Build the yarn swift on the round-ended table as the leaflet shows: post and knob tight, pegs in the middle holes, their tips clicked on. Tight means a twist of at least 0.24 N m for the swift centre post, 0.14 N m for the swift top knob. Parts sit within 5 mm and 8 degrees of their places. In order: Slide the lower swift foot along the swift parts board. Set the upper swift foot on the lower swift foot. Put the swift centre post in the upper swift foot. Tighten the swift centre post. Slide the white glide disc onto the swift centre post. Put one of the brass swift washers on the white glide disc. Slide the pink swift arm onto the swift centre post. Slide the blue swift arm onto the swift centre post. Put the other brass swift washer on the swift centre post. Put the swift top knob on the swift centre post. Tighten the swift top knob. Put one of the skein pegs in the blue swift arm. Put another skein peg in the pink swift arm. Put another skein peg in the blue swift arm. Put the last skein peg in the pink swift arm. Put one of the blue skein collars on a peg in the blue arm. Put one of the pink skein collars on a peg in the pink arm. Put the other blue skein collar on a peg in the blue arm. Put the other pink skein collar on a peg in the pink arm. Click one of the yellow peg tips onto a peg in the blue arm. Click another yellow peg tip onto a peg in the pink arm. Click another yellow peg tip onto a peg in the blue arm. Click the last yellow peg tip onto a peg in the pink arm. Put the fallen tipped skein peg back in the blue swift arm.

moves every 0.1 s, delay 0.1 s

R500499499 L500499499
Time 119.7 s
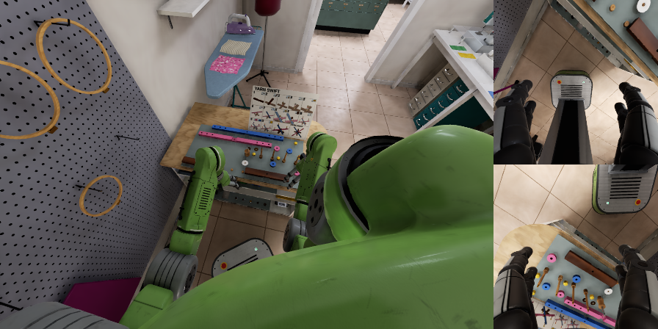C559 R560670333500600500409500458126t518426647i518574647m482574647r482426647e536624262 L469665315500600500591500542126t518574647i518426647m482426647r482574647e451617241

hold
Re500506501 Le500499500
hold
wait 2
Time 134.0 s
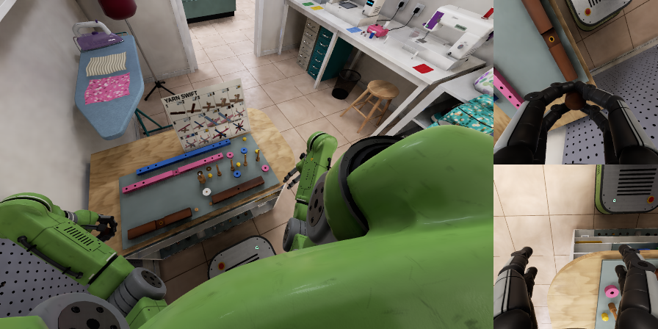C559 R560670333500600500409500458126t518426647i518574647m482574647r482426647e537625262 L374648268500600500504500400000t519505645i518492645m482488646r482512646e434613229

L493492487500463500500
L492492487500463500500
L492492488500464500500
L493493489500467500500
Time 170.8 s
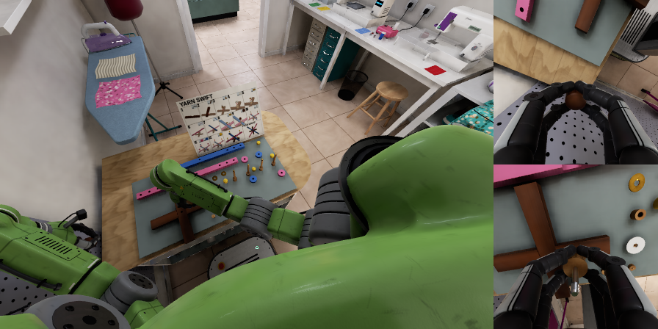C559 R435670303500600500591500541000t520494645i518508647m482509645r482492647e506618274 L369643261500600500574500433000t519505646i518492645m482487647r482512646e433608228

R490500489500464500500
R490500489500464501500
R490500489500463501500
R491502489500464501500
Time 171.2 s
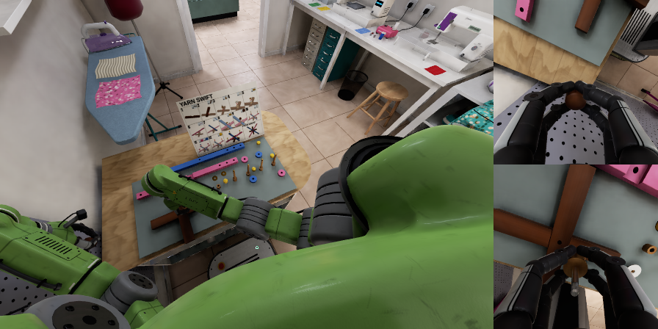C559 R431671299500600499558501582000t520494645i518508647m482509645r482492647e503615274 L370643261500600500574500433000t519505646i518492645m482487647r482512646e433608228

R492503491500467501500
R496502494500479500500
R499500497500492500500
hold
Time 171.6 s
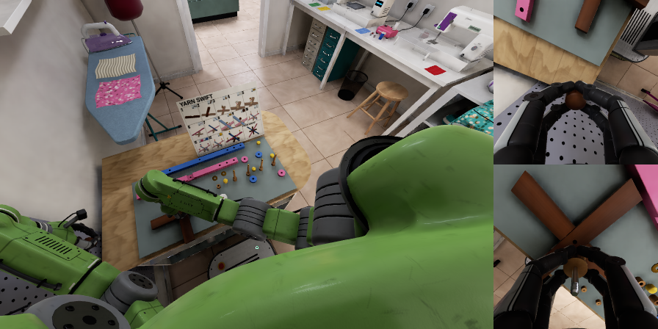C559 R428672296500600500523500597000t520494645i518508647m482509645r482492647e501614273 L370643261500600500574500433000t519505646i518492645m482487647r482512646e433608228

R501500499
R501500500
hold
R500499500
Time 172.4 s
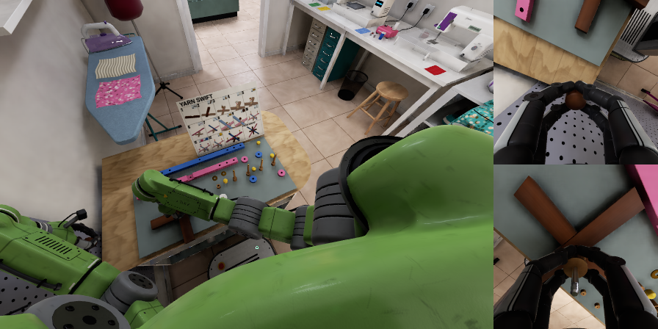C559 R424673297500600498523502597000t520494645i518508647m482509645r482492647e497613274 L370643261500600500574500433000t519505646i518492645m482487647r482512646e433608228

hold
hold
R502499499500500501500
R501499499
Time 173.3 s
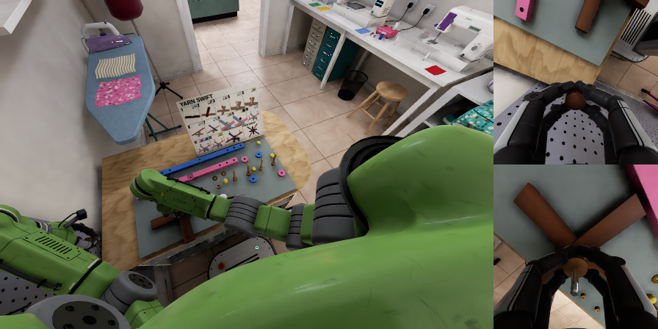C559 R423674297501600498523502597000t520494645i518508647m482509645r482492647e496613275 L370643261500600500574500433000t519505646i518492645m482487647r482512646e433608228

R501504500499499500500
R501504499
R501506499500500500500
R501499500500500500500
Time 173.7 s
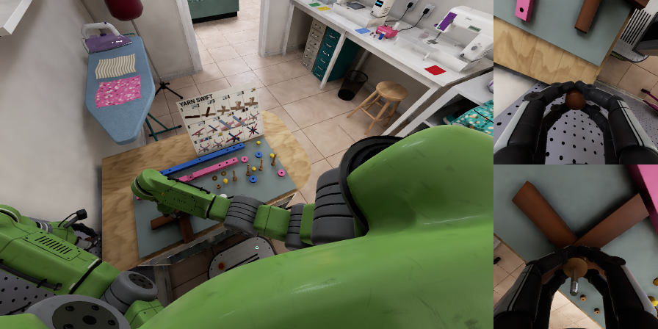C559 R422675297501600497522503597000t520494645i518509647m482509645r482492647e495614275 L369643261500600500574500433000t519505646i518492645m482487647r482512646e433608228

hold
hold
hold
hold
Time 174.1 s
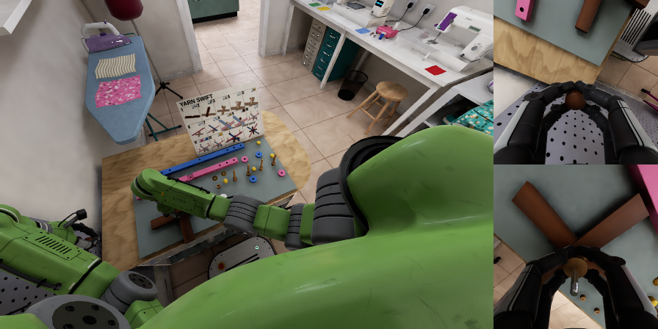C559 R423675297501600497522503598000t520494645i518508647m482509645r482492647e496613275 L370643261500600500574500433000t519505646i518492645m482487647r482512646e433608228

hold
R501500499
R501502499
R501504499
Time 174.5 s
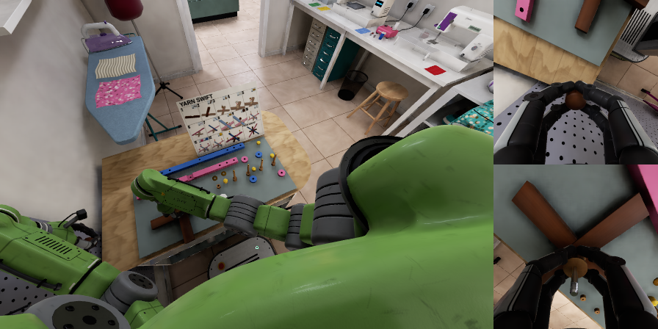C559 R423675297501600497522503598000t520494645i518509647m482509645r482492647e496613275 L370643261500600500574500433000t519505646i518492645m482487647r482512646e433608228

R502505499
hold
R500501500
R501501500
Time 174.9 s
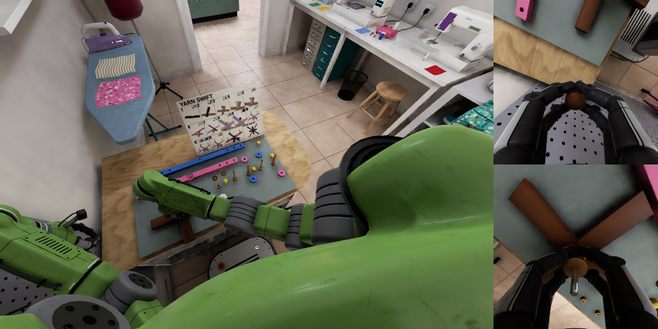C559 R423677297501600497522503598000t520494645i518509647m482509645r482492647e496614275 L370643261500600500574500433000t519505646i518492645m482487647r482512646e433608228

hold
hold
hold
R501500499
R501500499501501500500
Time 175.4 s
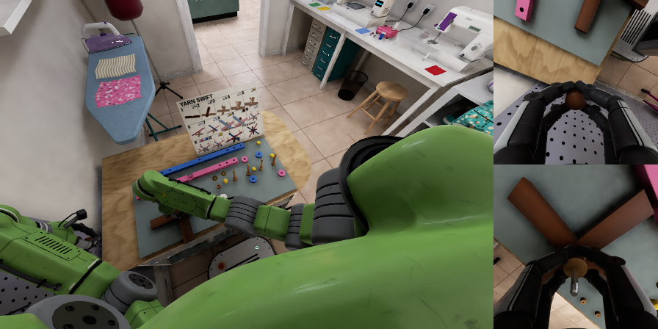C559 R423677297501600497522503598000t520494645i518508647m482509645r482492647e496614275 L370643261500600500574500433000t519505646i518492645m482487647r482512646e433608228

R501500500
hold
hold
R501500500500523500500
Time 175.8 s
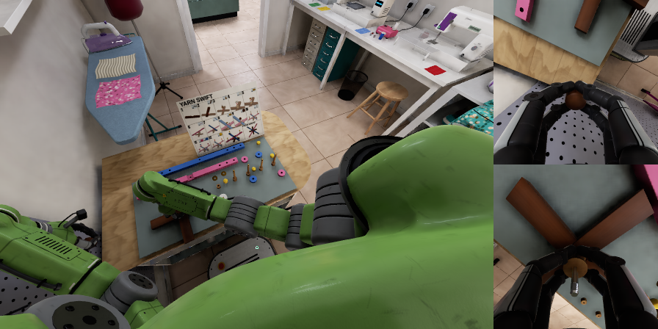C559 R423677297501600498523502597000t520494645i518508647m482509645r482492647e496614275 L370643261500600500574500433000t519505646i518492645m482487647r482512646e433608228

R501500500500546500500
R502500501500556500500
R502500501500557500500
R502500501500557500500
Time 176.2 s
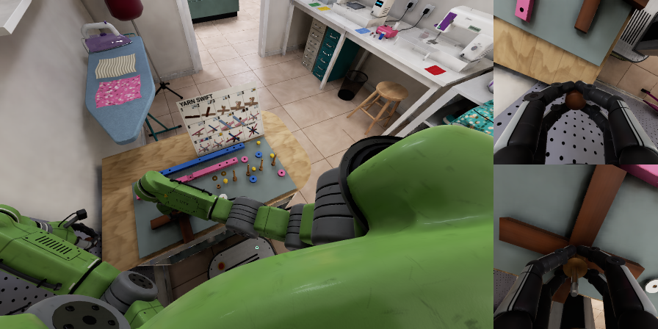C559 R423678297499600498582502558000t520494645i518508647m482509645r482492647e497617275 L370643261500600500574500433000t519505646i518492645m482487647r482512646e433608228

R502500500500557500500
R502500500500557500500
R502500500500557499500
R502500500500557499500
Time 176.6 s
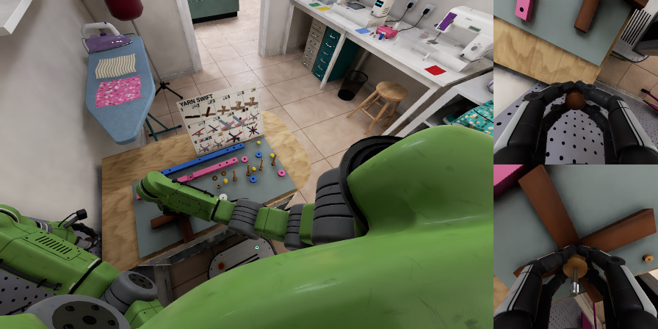C559 R423678297498600499598502479000t520494645i518508647m482509645r482492647e498620275 L370643261500600500574500433000t519505646i518492645m482487647r482512646e433608228

R502500499500556500500
R502500499501556500500
R503500499500557500500
R502500499500557500500
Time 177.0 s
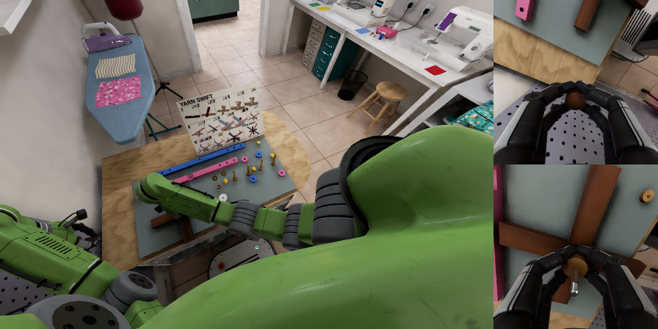C559 R424678297498600501552502415000t520494645i518508647m482509645r482492647e498623274 L370643261500600500574500433000t519505646i518492645m482487647r482512646e433608228

R502500498500557500500
R502500498500557500500
R501500498500557500500
R501500498500557500500
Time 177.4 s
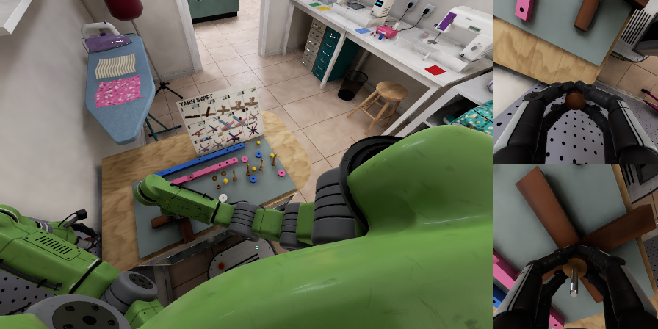C559 R424678297500600503472503404000t520494645i518508647m482509645r482492647e497624274 L370643261500600500574500433000t519505646i518492645m482487647r482512646e433608228

R501500498500556500500
R500500498500556500500
R500500498500557500500
R500500498500557501500
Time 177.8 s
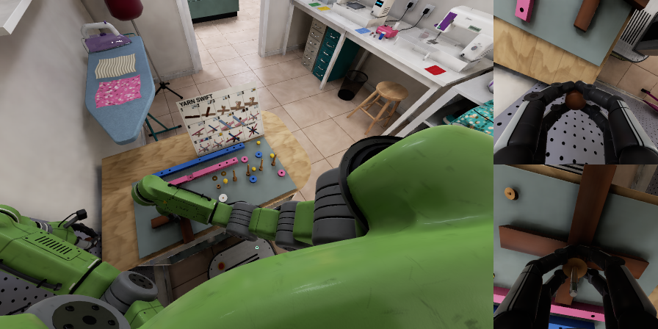C559 R423678296502600502411503455000t520494645i518508647m482509645r482492647e495625274 L370643261500600500574500433000t519505646i518492645m482487647r482512646e433608228

R500500499500557501500
R500500499500557500500
R500500499500557500500
R500500500500556500500
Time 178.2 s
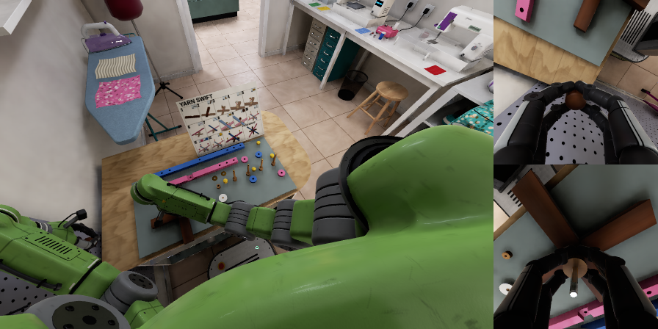C559 R423678296503600500406503535000t520494645i518508647m482509645r482492647e494626274 L369643261500600500574500433000t519505646i518492645m482487647r482512646e433608228

R500500500500553501500
R500500500501534501500
R500500499501513500500
R500500499500502500500
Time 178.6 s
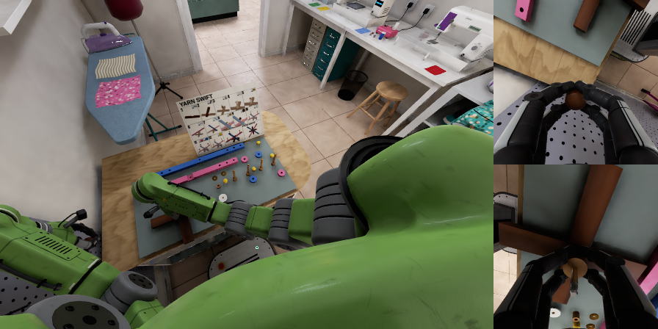C559 R423678296503600499435502576000t520494645i518508647m482509645r482492647e494627275 L369643261500600500574500433000t519505646i518492645m482487647r482512646e433608228

hold
R500500500
R501499500500500500500
hold
hold
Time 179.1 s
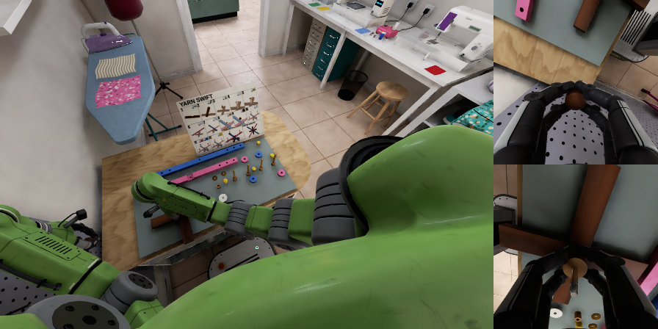C559 R423678296503600499435503576000t520494645i518508647m482509645r482492647e495627275 L370643261500600500574500433000t519505646i518492645m482487647r482512646e433608228

hold
R500500499m500489495
Rt499502498i500490495m500492496r500512494
Rt499495500i500500498m500500499r500502497
R500500500500495500500t499490501i500508500m500507501r500493499
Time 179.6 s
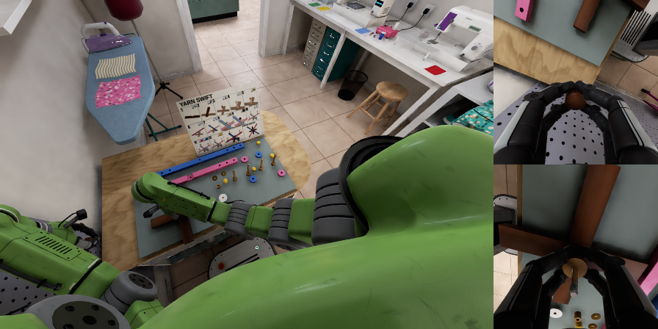C559 R423678296503600499435503576000t520493645i518508646m482509645r482491647e494626275 L369643261500600500574500433000t519505646i518492645m482487647r482512646e433608228

R500500500500475501500t499489502i500510501m500509502r500491500
R501499500500454501500t499491501i500510501m500509501r500491500
R502499499501443501500t499496501m500505500r500493500
R501499499500441501500t500499500i500501500m500501500r500498500
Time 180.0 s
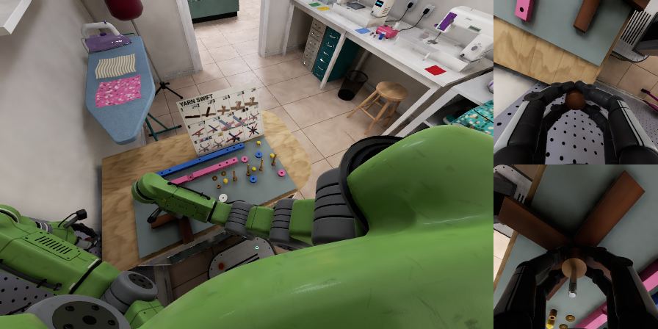C559 R423678297502600500405502531021t518481646i518518647m482518646r482482646e495626274 L370643261500600500574500433000t519505646i518492645m482487647r482512646e433608228

R501499500500441501500t500501500
R501500501499441501500r500502500
R501500500499440501500t500501500
R501499500500440500500r500501500
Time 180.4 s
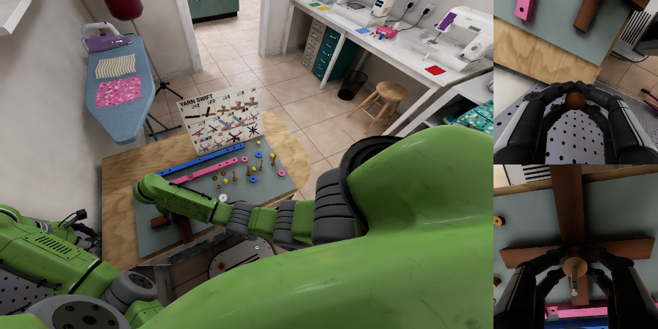C559 R423678297500600500415500448020t518482646i518518647m482518647r482482646e496626274 L370643261500600500574500433000t519505646i518492645m482487647r482512646e433608228

R501499499500440500500
R501499499500441500500
R501500500500441500500
R501499500500441500500
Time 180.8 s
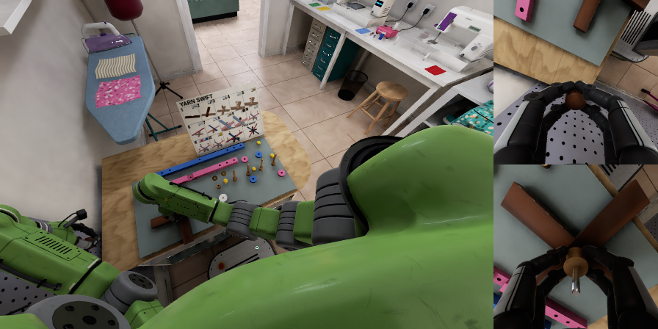C559 R423678297500600500484500401019t518482646i518518647m482518647r482482646e496624274 L370643261500600500574500433000t519505646i518492645m482487647r482512646e433608228

R501499500500440500500
R502499499500440500500
R501500499500441500500
R501499500500441500500
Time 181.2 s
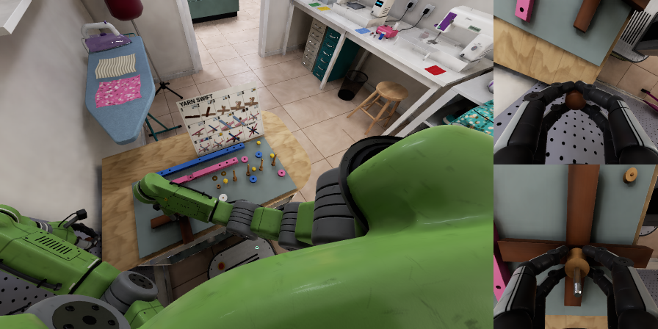C559 R423678297500600500565500424019t518482646i518518647m482518647r482482646e496622274 L370643261500600500574500433000t519505646i518492645m482487647r482512646e433608228

R501499500500440500500
R501499499500440501500
R501499499500441501500
R501499500501441500500
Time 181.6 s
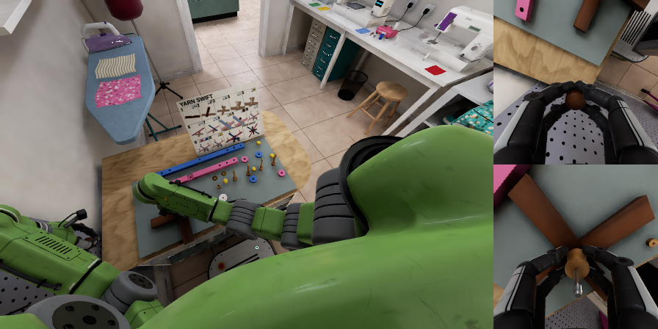C559 R423678297500600500600500500019t518482646i518518647m482518647r482482646e497620274 L370643261500600500574500433000t519505646i518492645m482487647r482512646e433608228

R501500500501441500500
R501500500500440500500
R501499500500440500500
R501499500500440500500
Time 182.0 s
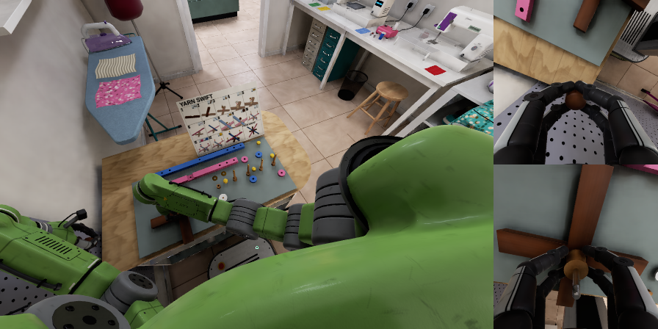C559 R423678297500600500565500576019t518482646i518518647m482518647r482482646e497618274 L370643261500600500574500433000t519505646i518492645m482487647r482512646e433608228

R502499499500441500500
R502499499500441500500
R501499500500441500500
R501500500500445500500
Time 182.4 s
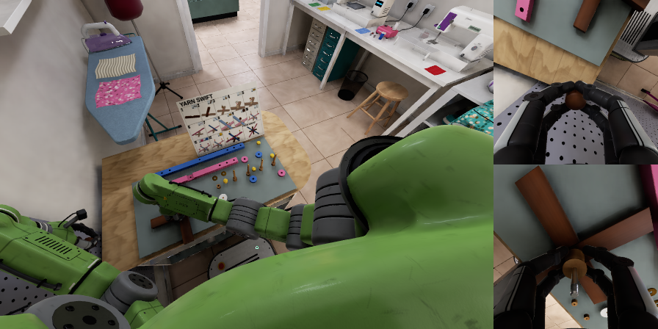C559 R423678297500600500485500599019t518482646i518518647m482518647r482482646e497616274 L370643261500600500574500433000t519505646i518492645m482487647r482512646e433608228

R501499499500464500500
hold
R501499500
hold
